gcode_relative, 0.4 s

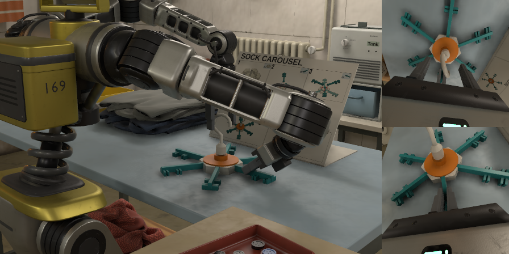R 416 -181 821, -4 77 -64, 100 5 0, 9. L 412 -88 927, 0 -1 -100, 100 -5 0, 70. Base. Camera -566 -936 1269, 69 68 -26, 70 -71 0

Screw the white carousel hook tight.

T1 G91 G1 X0.0 Y0.0 Z0.0 A0.0 B0.0 C0.0 S0.0
T2 G91 G1 X-0.1 Y0.1 Z0.4 A0.2 B0.2 C-0.1 S12.6
